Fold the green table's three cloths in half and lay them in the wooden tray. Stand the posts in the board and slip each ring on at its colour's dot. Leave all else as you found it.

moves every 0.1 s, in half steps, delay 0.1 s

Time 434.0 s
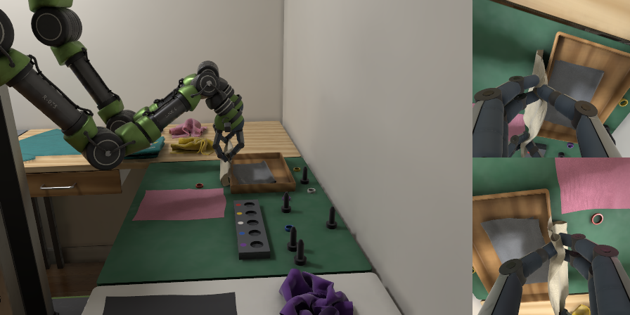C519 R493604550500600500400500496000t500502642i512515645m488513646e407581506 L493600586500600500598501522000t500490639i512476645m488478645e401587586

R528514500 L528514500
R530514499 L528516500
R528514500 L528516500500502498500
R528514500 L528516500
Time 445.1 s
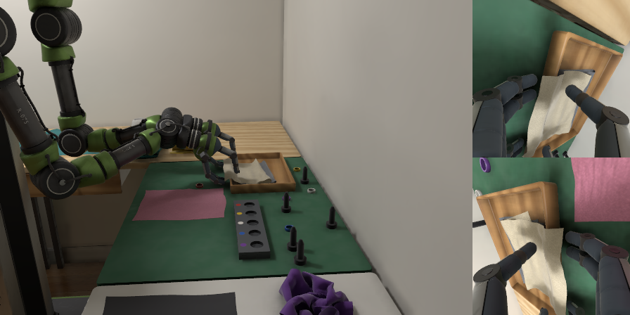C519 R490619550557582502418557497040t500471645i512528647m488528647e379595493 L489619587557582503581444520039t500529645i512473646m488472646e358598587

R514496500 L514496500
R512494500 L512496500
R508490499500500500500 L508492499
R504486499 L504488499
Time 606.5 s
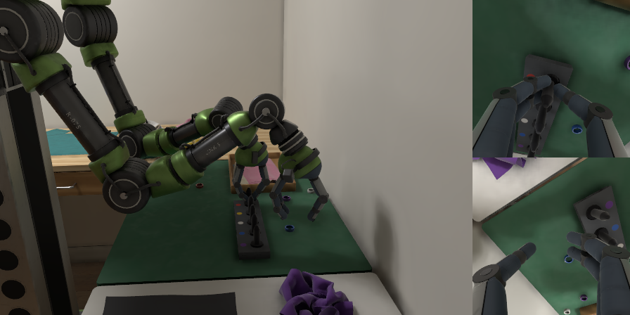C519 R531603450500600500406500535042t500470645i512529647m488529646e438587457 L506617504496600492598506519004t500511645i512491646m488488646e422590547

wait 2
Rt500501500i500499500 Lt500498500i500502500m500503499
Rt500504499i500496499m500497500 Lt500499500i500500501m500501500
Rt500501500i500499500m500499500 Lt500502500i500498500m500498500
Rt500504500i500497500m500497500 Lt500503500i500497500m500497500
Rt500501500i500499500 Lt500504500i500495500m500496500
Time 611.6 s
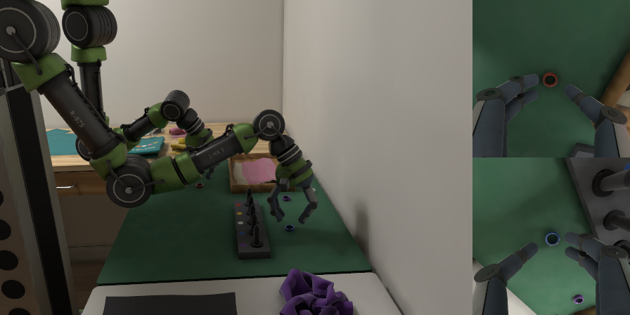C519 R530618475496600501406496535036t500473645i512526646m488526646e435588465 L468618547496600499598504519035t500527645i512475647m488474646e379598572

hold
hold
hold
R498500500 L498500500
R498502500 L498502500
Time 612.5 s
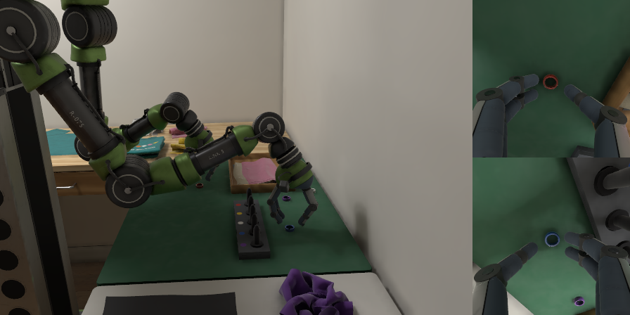C519 R531620475496600501406496535036t500473645i512526646m488526646e435588465 L467620547496600499598504519035t500527645i512475647m488474646e378597572

R498516498 L500516498
R500516500 L498516498
R500514500 L498516500
R500512500 L498514500
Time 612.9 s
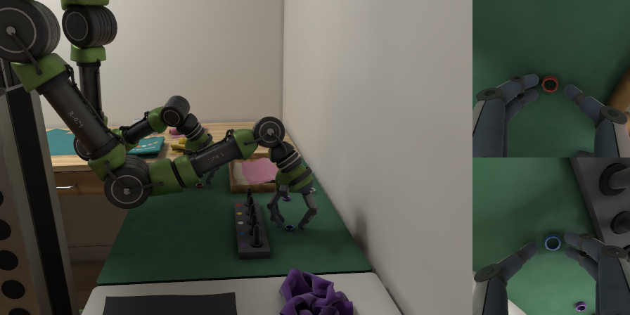C519 R531622475496600501406496535036t500473645i512526646m488526646e434588465 L467622546496600499598504519035t500527645i512475647m488474646e378597572

R498510500 L500510500
L500506498
hold
hold
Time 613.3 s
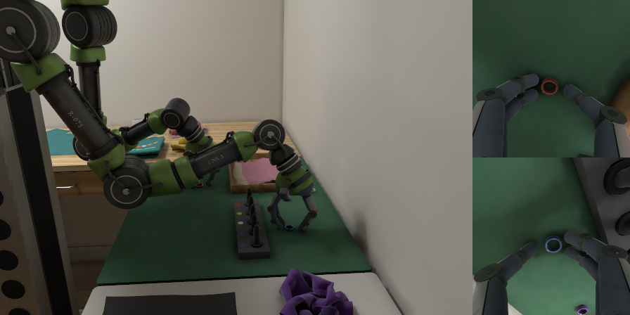C519 R531624475496600501406496535037t500473645i512526646m488526646e434589465 L468624546496600499598504520035t500526645i512475647m488474646e377597573

Rt500503500i500496500m500497500 Lt500497500i500505500m500504500
Rt500504500i500495500m500496500 Lt500496500m500505500
Rm500496500 Lt500496500i500505500
Rt500504500i500495500m500496500 Lt500495500i500506500m500505500
Rt500504500i500495500m500496500 Li500505500m500505500
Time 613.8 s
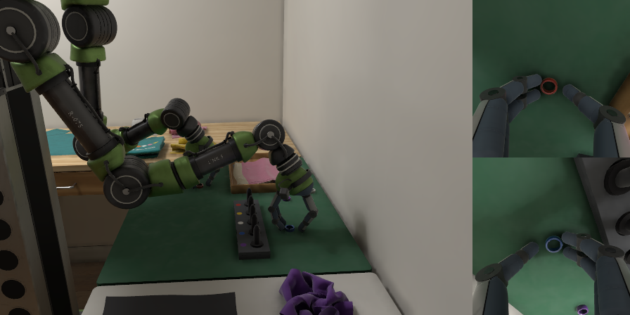C519 R531624475496600501406496535031t500474645i512522646m488523646e434589465 L468624546496600499598504520029t500525645i512479647m488478646e377597573

Rt500504500i500495500m500496500 Lt500495500i500506500m500505500
Rt500504500i500495500m500496500 Lt500495500i500506500m500505500
Rt500504500i500495500m500496500 Lt500495500i500506500m500505500
Rt500505500i500495500m500496500 Lt500495500i500506500m500505500
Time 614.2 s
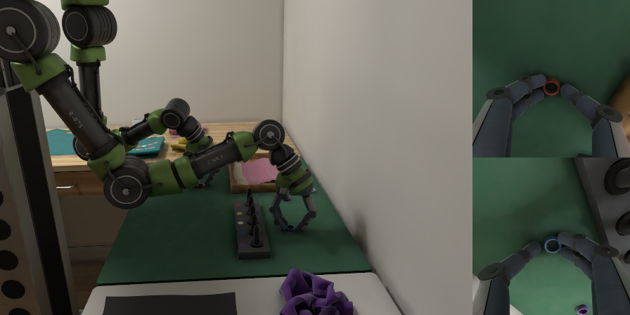C519 R531624475496600501406496535024t500477645i512517647m488519646e434589465 L468624546497600499598504520020t500521646i512485647m488484646e377597573

Ri500495500m500496500 Lt500499499i500501499m500505500
Rt500505500i500495500m500496500 L496504501t500497499i500502499m500501500
Rt500501500i500499500m500501500 Lt500493498i500505498m500502499
Rt500504499i500498499m500499500 Lt500491497i500506498m500503498
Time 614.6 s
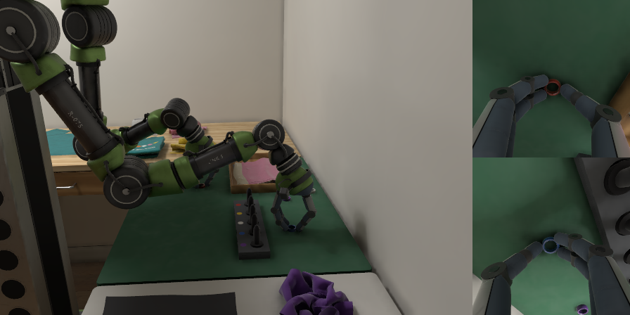C519 R531624475496600501406496535017t500479646i512512647m488515646e434589465 L468624546497600499598504519017t500521646i512487647m488487647e377597573

Rt500506498i500497498m500497499 Lm500504498
Lt500493498i500504499m500503499
Rt500506498i500496499m500496499
Ri500496499
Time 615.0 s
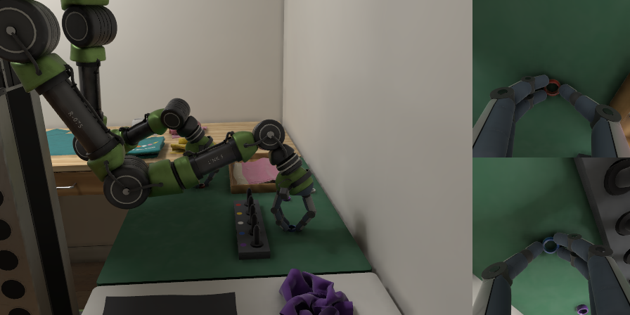C519 R531624475496600501406496535016t500480645i512512646m488515646e434589465 L468624546496600499598504519015t500520645i512488647m488487646e377597573

Li500505498
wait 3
R498500498 L496500501
R498498498 L496498501
R498494498 L496494501
R498490500 L498490500
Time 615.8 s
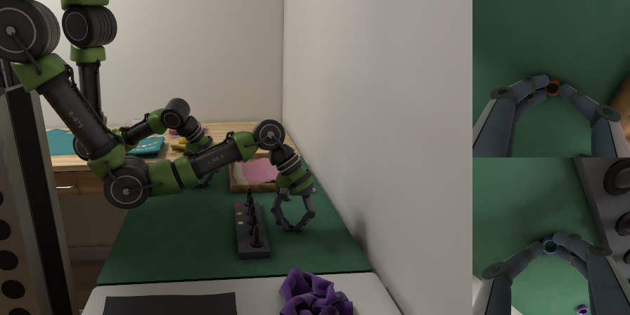C519 R531624475496600501406496535015t500481645i512511646m488515646e434589465 L468624546496600499598504519014t500519645i512489647m488487647e377597573

R498486500i500497499m500496499 L498488498
R498484500t500504499i500497499 L498486498t500497499m500504498
R498482500t500502500 L498482498t500498499i500503499m500503499
R498478500t500502500 L500478500t500498499i500503499
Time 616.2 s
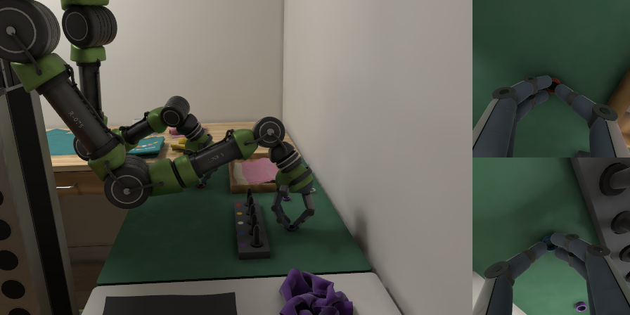C519 R531621475496600501406496535006t500486644i512508645m488511646e435588465 L467621546496600499598504519005t500514644i512493645m488491645e378597572

R498476500t500499502i500500501m500499501 L498476500t500501502i500500502m500500502
R498476500t500501502i500498502m500497501 L498478500t500500503i500501502m500501502
R498480500t500502501i500498501 L498482500t500499502i500502501m500502501
R498484500t500504500i500497500m500495500 L498486500t500496500i500503500m500505500
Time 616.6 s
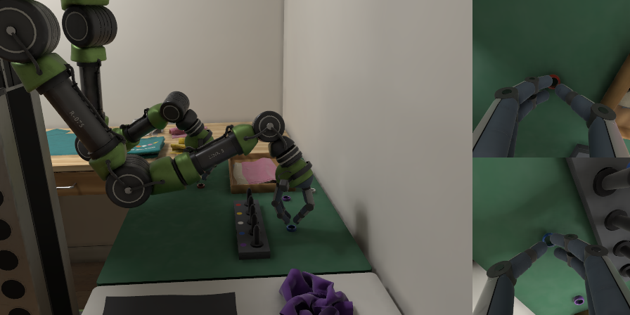C519 R531618475496600501406496535005t500486646i512507647m488510647e435588465 L467618546496600499598504519005t500514646i512493647m488491647e379598572

Rt500505500m500495500 L500490500t500494500
Rt500505500 Lt500495500
Rt500505500i500499500 Lt500495500
Rt500502499i500498499m500498499 Lt500498499i500502499m500502499
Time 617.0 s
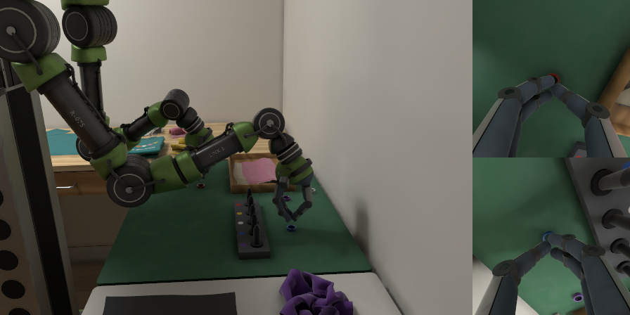C519 R531617475496600501406496535000t500492645i512505646m488505647e436588466 L468617546496600499598504519000t500508646i512496646m488495647e380598572

R500498500t500504497i500495498m500495498 Lt500495497i500505498m500505498
R506498501t500505497i500494498m500494498 Lt500495497m500506498
R512496500t500505498
R518494501t500501500i500499500m500499500 Lt500499500i500501500m500501500
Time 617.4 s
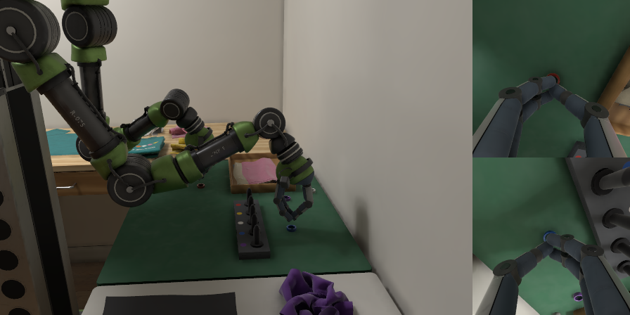C519 R532617475496600501406496535000t500494644i512502646m488502646e437587466 L468617546496600499598504519000t500506644i512497646m488498646e380598572

R522492501
R527492502
R524492500
R520494501
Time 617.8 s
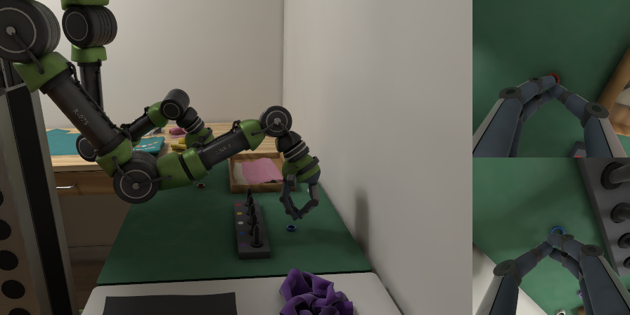C519 R536616475496600501406495535000t500493645i512503646m488503646e440585466 L468617546496600499598504519000t500507645i512497646m488497646e380598572

hold
R506498499
hold
R500498500
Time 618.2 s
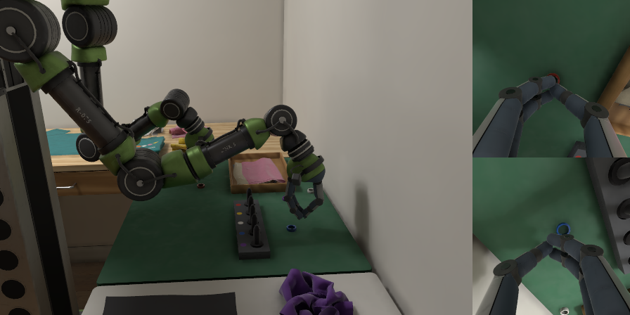C519 R537615475496600501406496535000t500493645i512503646m488503646e442584466 L468617546496600499598504519000t500507645i512497646m488497646e380598572

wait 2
Lt500499500
Lt500510504i500490504m500489504
Lt500531507i500469507m500471507
Lt500554504i500442504m500444504
Lt500553498i500440496m500444498
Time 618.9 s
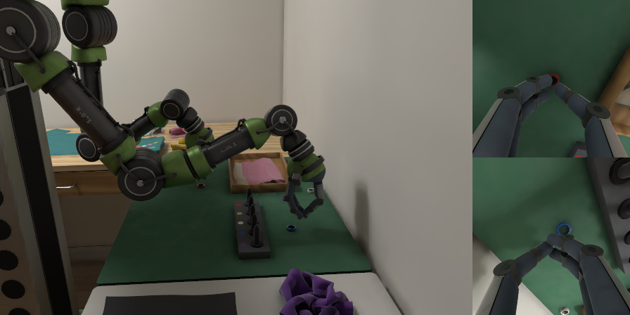C519 R538615475496600501406496535000t500493645i512503646m488503646e442584466 L468617546496600499598504519013t500517649i512487650m488487650e380598572

Li500461494m500463496
Lt500521494i500478494m500476494
hold
hold
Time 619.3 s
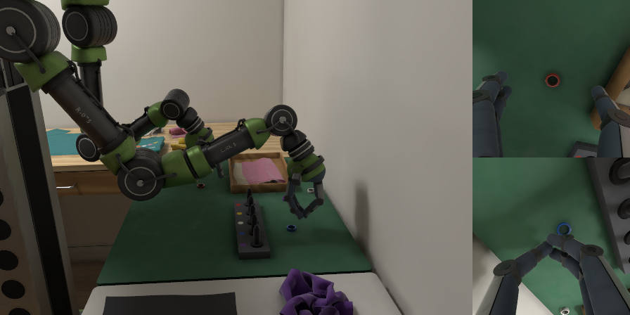C519 R538615475496600501406496535000t500493645i512503646m488503646e442584466 L468617546496600499598504519125t500571647i512429648m488431649e380598572

Rt500501500
Rt500490504i500511504m500511504 Lm500499499
Rt500476507i500532507m500529507
Rt500453506i500558504m500556504
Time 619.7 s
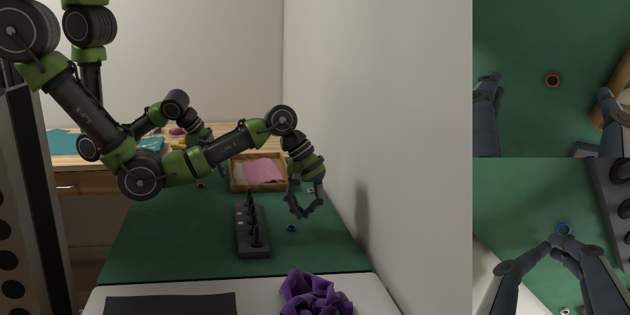C519 R538615475496600501406496535002t500489647i512508648m488508648e442584466 L468617546496600499598504519126t500575646i512426647m488427647e380598572

Rt500444498i500560497m500556498
Rt500457494m500537496
Rt500474493i500521494m500523494
Ri500508497m500512496
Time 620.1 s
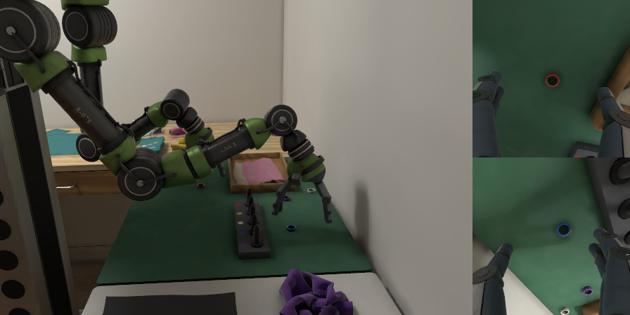C519 R538615475496600501406496535122t500429647i512571648m488566649e442584466 L468617546496600499598504519126t500575646i512426647m488426647e380598572

Rm500508497
Rt500504499i500496499m500498498 Lt500495500i500505500m500505500
Rt500512500i500489500m500489500 Lt500488500i500512500m500512500
Rt500512500i500489500m500489500 Lm500512500
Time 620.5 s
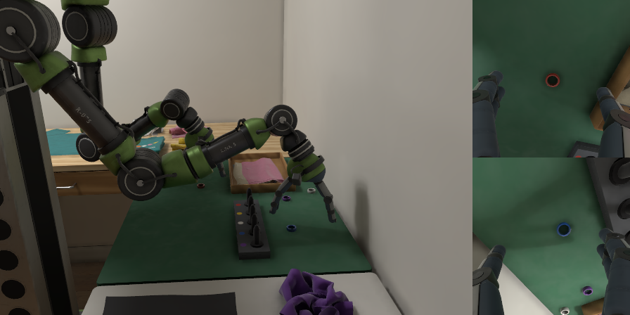C519 R538615475496600501406496535125t500428646i512570647m488570647e442584466 L468617546496600499598504519126t500572646i512429647m488429647e380598572

Rt500512500i500489500m500489500 Lt500489500i500510499m500511500
Rt500511500i500490500m500490500 Lt500489499i500510499m500511499
Rt500511500i500490500m500489500 Lt500489500i500510500m500511500
Rt500511500i500490500m500489500 Lt500489500i500511500m500512500
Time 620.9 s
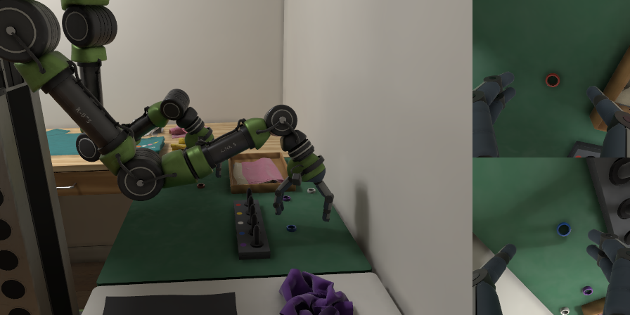C519 R538615475496600501406496535095t500444646i512556647m488556647e442584466 L468617546496600499598504519096t500557646i512444647m488445646e380598572

Rt500511498i500490500m500489499 Lt500488497i500512499m500513496
Rt500511493i500489496m500489494 Lt500489494i500511496m500512493
Rt500512488i500489492m500488489 Lt500487488i500512490m500513486
Rt500513486i500488485m500488485 Lt500487486i500513485m500512487
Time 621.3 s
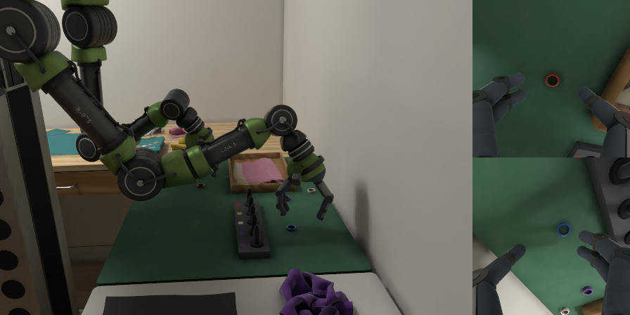C519 R538615475496600501406496535067t500458642i512543645m488541644e442584466 L468617546496600499598504519066t500542642i512458644m488461642e380598572

Rt500512490i500489487m500489489 Lt500488490i500511488m500511491
Rt500510495i500490492m500491494 Lt500491495i500510493m500503497
Rt500502498i500497497m500497498 Lt500498498i500503498m500504499
Rt500503499i500497499m500496499 Lt500497499i500504499m500503500
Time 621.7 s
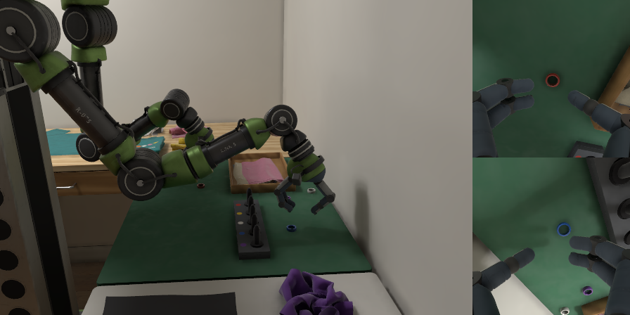C519 R538615475496600501406496535040t500472630i512529631m488528631e442584466 L468617546496600499598504519040t500529630i512472631m488472631e380598572

Rt500502499m500499499 Lt500497498i500501499m500503499
Rt500505498i500497499m500497499 Lt500499500m500501500
Rt500501500i500499500m500499500 Lt500498500i500502500m500502500
Rt500502499i500497499m500498500 Lt500501500i500500501m500500501
Rt500499501i500498500m500500501 Lt500498500i500501500m500502500
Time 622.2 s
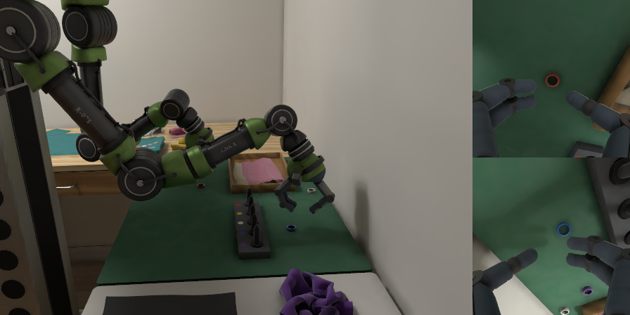C519 R538615475496600501406496535033t500475628i512526630m488525630e442584466 L468617546496600499598504519035t500526629i512474631m488475631e380598572

Ri500499500 Lt500500501m500499500
Li500501500m500500499
Lm500499500
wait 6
R496500499 L498500500
R494502499
R492502499500500498500 L498502500
R492502499 L500502498500500498500
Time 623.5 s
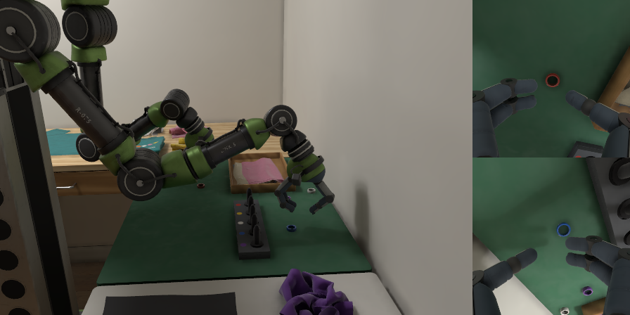C519 R537616475496600501406496535034t500474629i512525630m488525631e442584466 L468617546496600499598504519035t500526630i512475630m488474631e380598572

R492504501 L500504498
R492504499
R490506500500500498500 L500504500502500498500
R490504500
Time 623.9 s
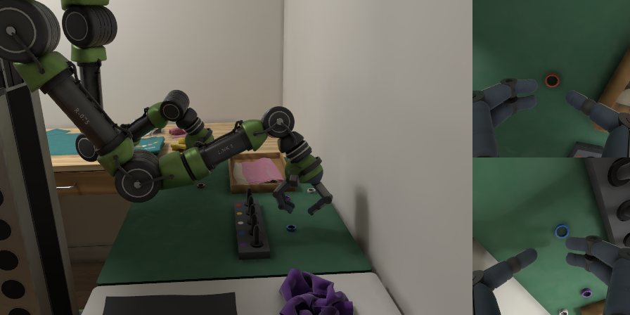C519 R536616475497600501406496535034t500474629i512525630m488525631e440585466 L468618546497600499598504519035t500526630i512475630m488474631e379598572

R490506500 L500504498
R490504500500500498500 L498504498500500498500
R490506500 L498504498
R490506500500500498500 L498504500500500498500
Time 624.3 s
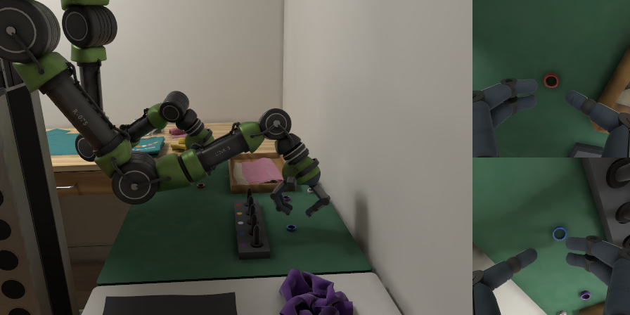C519 R535617475497600501406497535034t500474629i512525630m488525631e438586466 L468618546497600499598503519035t500526630i512475630m488474631e379598572

R490506500 L500504500502500498500
R490506500500500498500
R490504500 L500504498
R490504500500500498500 L500502498500500498500
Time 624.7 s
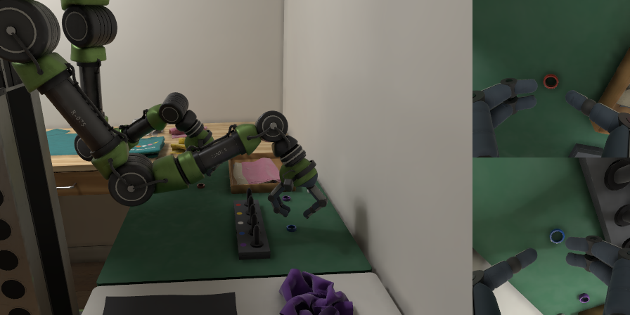C519 R533619475499600501406498535034t500474629i512525630m488525631e436588466 L468619546499600500598501519035t500526630i512475630m488474631e378597572

R490504500 L500502498
R490504500500498498500 L500502500500500498500
L498502500
R494502501 L498502500
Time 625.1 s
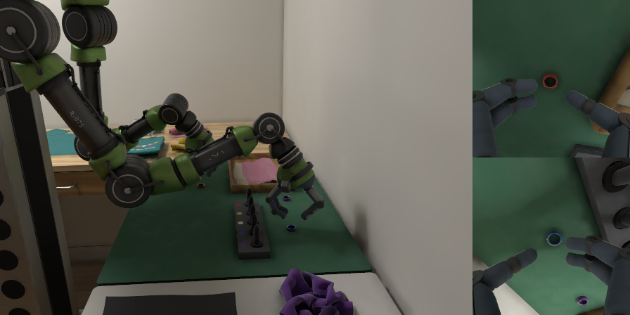C519 R532620475499600500406499535034t500474629i512525630m488525631e434589465 L469620546499600500598501519035t500526630i512475630m488474631e378597573

hold
R496502501
hold
hold
